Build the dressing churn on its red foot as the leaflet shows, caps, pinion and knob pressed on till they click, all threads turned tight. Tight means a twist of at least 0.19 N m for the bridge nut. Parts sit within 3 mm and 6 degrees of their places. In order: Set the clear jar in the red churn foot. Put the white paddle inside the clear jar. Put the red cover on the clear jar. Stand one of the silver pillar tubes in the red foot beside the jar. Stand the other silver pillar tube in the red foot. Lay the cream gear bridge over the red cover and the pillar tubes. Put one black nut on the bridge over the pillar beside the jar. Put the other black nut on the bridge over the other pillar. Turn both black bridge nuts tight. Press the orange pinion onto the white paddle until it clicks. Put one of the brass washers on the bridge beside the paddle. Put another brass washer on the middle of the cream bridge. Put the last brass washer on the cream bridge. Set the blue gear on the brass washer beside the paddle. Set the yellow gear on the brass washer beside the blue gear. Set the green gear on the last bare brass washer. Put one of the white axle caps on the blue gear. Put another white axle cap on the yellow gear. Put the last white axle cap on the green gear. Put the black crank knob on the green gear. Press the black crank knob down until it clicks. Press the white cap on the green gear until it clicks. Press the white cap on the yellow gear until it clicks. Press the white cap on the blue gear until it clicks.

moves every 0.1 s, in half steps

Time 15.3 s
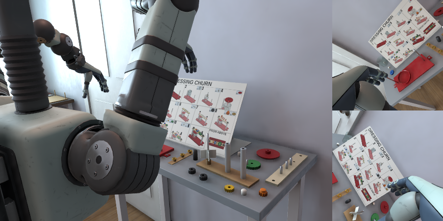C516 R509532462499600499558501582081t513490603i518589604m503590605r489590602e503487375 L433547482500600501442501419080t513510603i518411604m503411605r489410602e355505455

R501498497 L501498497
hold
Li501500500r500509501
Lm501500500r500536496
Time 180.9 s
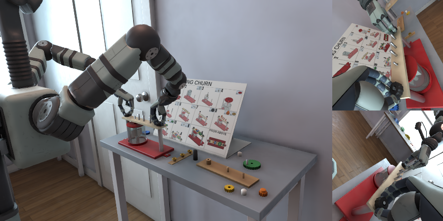C516 R486586499500600501427500569018t512524604i519555605m504554605r491536547e483506421 L449585541500600499403500526008t514473603i518443605m505461605r492464546e360509554

L497496481498558501500e520518508
L493498478498560501500t506476489i499520494m498512491
L487498477497562502500t507482492m498514490
L483500482498558504500t506486493i498515494
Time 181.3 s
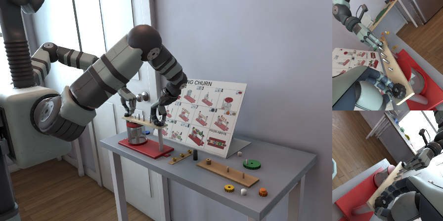C516 R487586499500600501427499568018t513525604i519557605m504555605r491536547e483505421 L451585540501600499422501563000t508462599i520448605m506458606r492464546e365511554

Rt504527488i498481494m501483492 L482502488499548503500t508482491i496520493m497519489
L482502488499534503500
L483502489498518504500
L483504492498508504500t509481490i502520492
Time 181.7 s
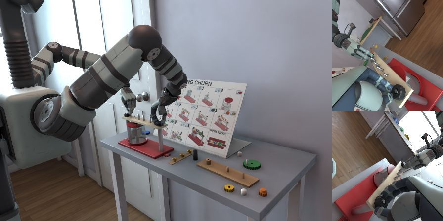C516 R487586499500600502427499569018t514525604i521557606m505555605r491536547e483505421 L451585539501600499440501580000t507462600i514449606m505462605r492464546e369511553

L481504493t509480490
Li501520492
Rt502521492i498485495m499486494 L479504494
Rt500507498i499495499m500495498 L478500496t508485494i498516494m498510493r500501502
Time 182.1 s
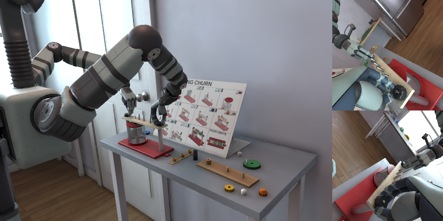C516 R487586499500600502427499569018t514525604i521557606m505555605r491536547e483505421 L451584539501600499440501580000t506462600i519449606m505461606r492464546e370511553

R496498493499502498500t500499500i499500500m501500500 L479494494t507497501i500508497m500499497r500503505
Ri499501500m501501500 L479488494t506507504i500503499m500493499r500501505
Rt500499500 L479484494i500506499r500502506
Rt500499500i500500499m500500499 L482486495t507512504i500504498m500494499r500500505
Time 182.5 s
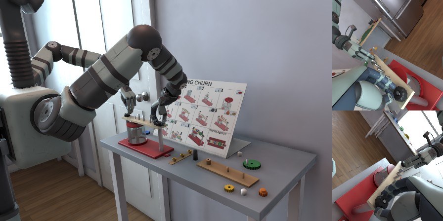C516 R487586498500600502428499569023t513524604i520560606m505559606r491536547e483505421 L450582539500600499441501580002t509465603i519450606m506451606r492466552e369510553

Rt500497500i500502500m500501500 Lt504511502i501497499m499493498
Rt500492500i500506500m500505499r500499502 Lt501511501i500491500m500491498
Rt500492500i500504500m500505499r501498505 Lt500511500i500488500m500489499
Rt500495501i500501500r501498505 Lt500509499i500490500m500492500
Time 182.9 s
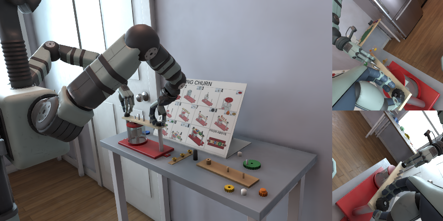C516 R486586498500600501428500569033t513517604i520564606m505562605r491535549e483506421 L448581538499600498441501581022t513478605i520444605m505441605r492466555e368510553

Rm500501500r500499505 Lt500506500
Rm500499501r500499504
hold
Rm500499500r500500502
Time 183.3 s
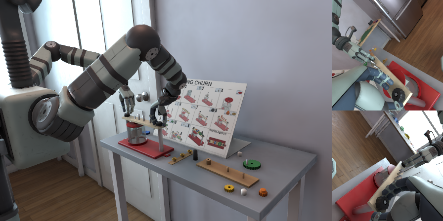C516 R487586498500600501428500569035t513515605i520563606m505563606r492533555e483506421 L449582538499600498441501581034t512484605i520438605m505437605r492466555e369510553

hold
L497500499
hold
L497502499
hold
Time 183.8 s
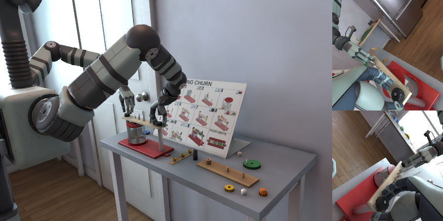C516 R487586498500600501428500569035t513515605i520563606m505562605r492534555e483506421 L449582538499600498441501581034t512484605i520438605m505437605r492466555e369510553

L499502498
L499502498
hold
L497502499
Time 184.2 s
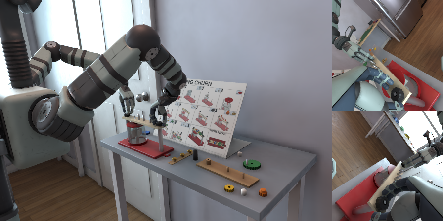C516 R487586498500600501428500569035t513515605i520563606m505563605r492534555e483506421 L449583538499600498441501581034t512484605i520438605m505437605r492466555e369510553

hold
L497502499
L499502498
R497498499500494500500 L499504498500494500500
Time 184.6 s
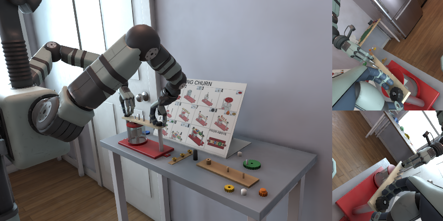C516 R487586498500600501428499569035t513515605i520563606m505563605r492534555e483506421 L449583538499600498440501580034t512484605i520438605m505437605r492466555e369511553

R497498499500472500500 L497506499500470500500
R499498498500444500500 L496506498503442501500
R497496499499418498500 L496502501503414501500
R497494499499402498500 L496496501501396502500e464490500
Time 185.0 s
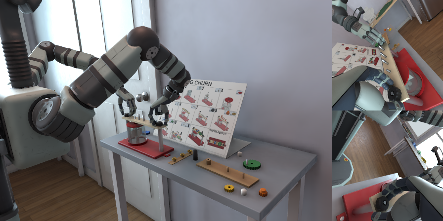C516 R487585498500600501404500528035t513515605i520563606m505563605r492534555e482506431 L449585538499600499409499542034t512484605i520438605m505437605r492466555e363510554

R497494499497396499500 L497494499502390499500
R499496498497396499500 L499494498502390499500
R499500498498396501500 L499496498503390501500
R499502496498400501500 L501498497503392501500
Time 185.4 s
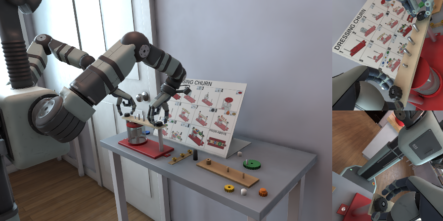C516 R486585498499600500412499452035t513515605i520563606m505563605r492534555e474509452 L448584539499600499407499463034t513484605i520438605m505437605r492466555e365502547

R499506496500412500500 L501500497502392499500
R499506498500428500500 L499502496502390499500e606478413
R499502498499458498500 L499504498502400499500
R499500498499484498500 L499506498502420499500
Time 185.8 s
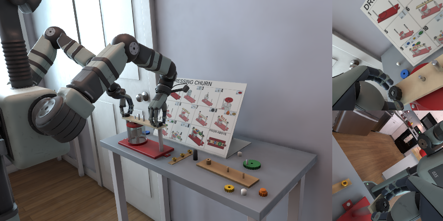C516 R487586498500600499441499419035t513515605i520563606m505563605r492534555e465510464 L448585538500600499457499410034t513484605i520438605m505437605r492466555e385496530

R499500498500498500500 L499504498502452499500
hold
hold
hold
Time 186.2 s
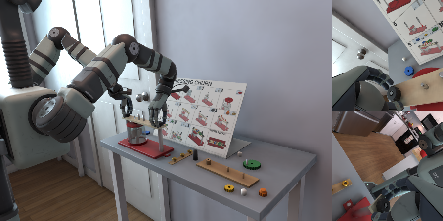C516 R487586498499600499441499419035t513515605i520563606m505563605r492534555e465510464 L449585538501600500470500405034t513484605i520438605m505437605r492466555e390497525

hold
hold
R496500501
hold
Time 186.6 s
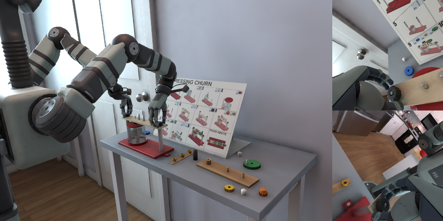C516 R486586499499600499441499419035t513515605i520563606m505563605r492534555e465510464 L449585538501600500470500405034t513484605i520438605m505437605r492466555e390497525

R494498499
hold
hold
R497498499 L498498497500498500500
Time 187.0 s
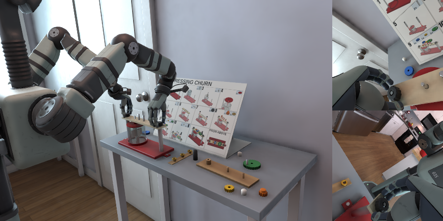C516 R486586498499600499441499419035t513515605i520563606m505563605r492534555e464509464 L448585538501600500470500405034t513484605i520438605m505437605r492466555e390497525

R498498501502498499500t499503500i499497500m500498500 Lt500496499i500501500m500501500
R497498499t499506500i499493500m500495500 Lt500493499i500504500m500504500
L496498498t500494500
Rt500506500i500493500m500495500 Li500504500m500504500
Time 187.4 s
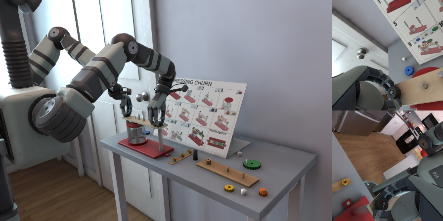C516 R486586499500600500442500419025t512520605i520557606m505558605r492534555e464509464 L448585538501600500471500404025t513479604i520441605m505441605r492466555e390497525

Rt500506500i500494500m500495500 Lt500497500i500504500m500504500
Rt500501499i500498499m500495500 Lt500496500i500504500m500504501
Ri500499499m500497500 Lt500501500i500499500m500504501
Rt502515496i499491498m500495498r500500499 Lt500493498i499503499m500502499
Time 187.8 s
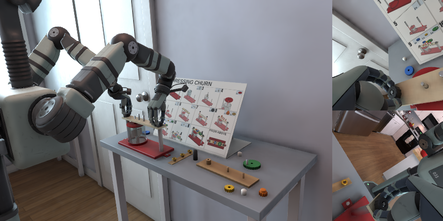C516 R486586499500600500442500419022t512520605i520556606m505555606r492534555e464509464 L448585538501600500471500404022t513478605i520442605m505443606r492466555e390497525

Rt503528491i498485496m500490495r500500497 Lt502481493i498509497m500507496r500500498
Rt503528490i498485495m499489495 Lt503471489i498515496m500512494
Rt503525491i498486495 Lt503478492i499511497m500509496r500500497
Rr500500498 Li499512497m500509496
Rr500500498 Lt503477491i498513496m499510496r500500498
Rr500500498 Lt504474489i498514495m499511495r500500498
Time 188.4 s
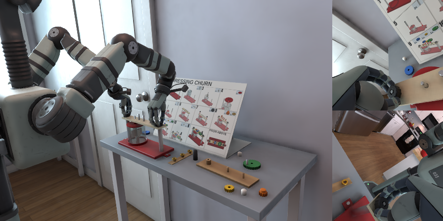C516 R486586499500600500442500419018t512523605i521554606m504554605r492534551e464509464 L448585538501600500471500404019t512475604i520443605m505445604r492466552e390497525

Lt504471487i497516495m499513495r500500498
R497498499501504502500r500500498 L500498500500504500500t504470486i497517494m500513494r500500498
R497498499501524502500 L500498500500522500500r500500498
R499498498500544500500t504526490i497486495r500501498 L500498500500544500500t505470486r500500498
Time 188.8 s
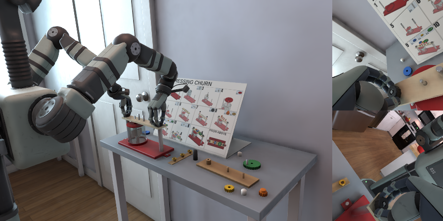C516 R486586499499600500432500426018t511523604i521554606m504555605r492534549e466509462 L448585538500600500460500408018t513475604i519443605m504445604r492466549e389497526

R497498499500554500500t505529488i497484494m500487494 L500498500499556498500
R497500499500556500500t507532486i496483493m500486493r500501499 L499498498499558498500
R497500499500556500500t507533485i496482493m500485493r500501499 L501498497499558498500t500470486m500511495r500499499
R496498498501552502500t508533485 L502498496500556500500e452518554
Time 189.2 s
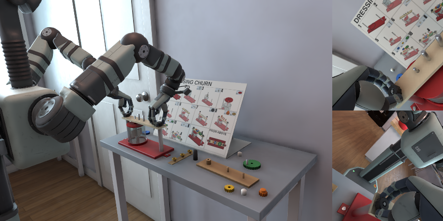C516 R486586499499600500411499455018t510523604i520553606m504555605r492535548e474509454 L448585538501600499431500428017t519475604i518443605m504447604r492466548e378496536

R497498499503540501500r500501499 L502498496500544500500t495471486
R496498501502528499500 L502498496499530498500
R496498501500522500500 L502498496499522498500t491471487i499518494r500499499
R498498501500518500500t511534484 L501498494499520498500
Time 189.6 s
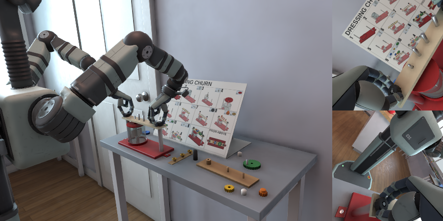C516 R486586499499600500402499478017t508523604i521553606m504554605r491536547e477509448 L448585539501600500416500446016t522474603i518443605m503448604r492465547e371499542

R499498498502518499500 L501498494499522498500t489471487m502509496
R499498498502518499500 L501498494497522499500
R498498497500520500500 L503498493498522501500t487471486
R499498498500500500500t513533484i496481492 L499498498500500500500
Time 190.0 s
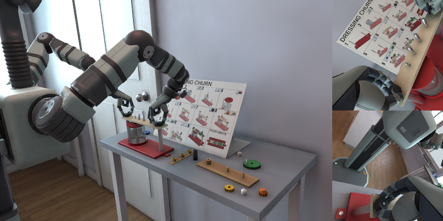C516 R486586499499600500400499492017t507524604i521553606m504553605r491536547e478508445 L448585539500600499409500458016t521474604i519442605m504448604r492464547e368501545

Lt486471486
hold
Lt486471485
hold
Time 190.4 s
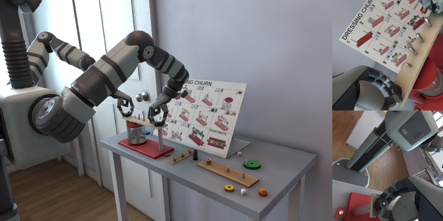C516 R486586499499600500401499487017t508524604i519554606m504553605r491536547e478508446 L448585539501600500411501454015t509473603i519442605m504448604r492464547e368500544

Rt514533484 Lt489471486i499518494
R499498496502516499500 L501498490t508494499i500508498m500502499
R498498494502538499500 L496498486t510519509i500496501m499496502
R498498494502554499500 L496496486t509520509i499495501
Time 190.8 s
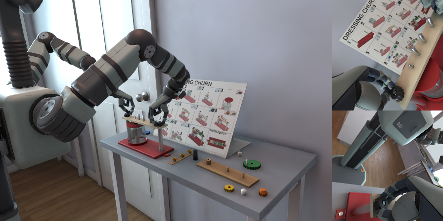C516 R486586499500600501400500504017t509524604i519555606m504553605r491536547e479507442 L449584540501600500411501454000t504457597i520444605m505448604r492464547e369500544

R498498494501558502500 Lt508520508i499495501m499496501
R498498494501548502500 Lt509517506
R498498494500532500500 Lt510515505i500497500m500497500
R498498494500524500500t517533484i498479491 L498506489t513518504i500494500m500494500r500500501
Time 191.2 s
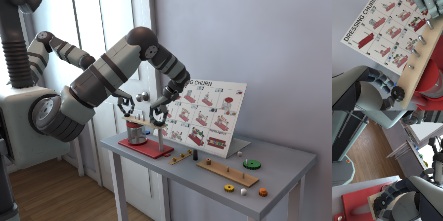C516 R486586499500600501406499534016t507525604i518555606m504552604r491536547e481506434 L449583539501600500411501455014t505469601i519440606m504445604r492464547e368499544

R497498492500520500500 Lt515522504m500493501r500501504
R496498491500520500500m500490495 L495506489t516523503i501497500m501494501
R498498489500520500500 L494508492498500501500t513520502i501500500r500501504
R498498489500518500500 L498496497499514498500t499503500r500501505
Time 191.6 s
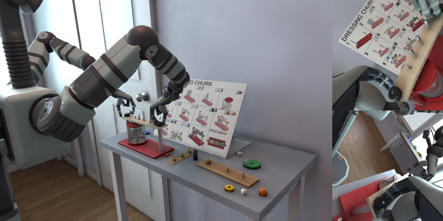C516 R486586499500600502412499547017t509525604i517556606m503552604r491536547e482506430 L449584538501600499410500456042t521492605i520436606m505438605r492465551e368500544

R496498491498516501500 L498492497500538500500t493494500i500501500
R496498493498510501500 L498494497500560500500t492492500m500499500r500501503
L499496498498574501500
L497496499499566498500t498497500r500500501
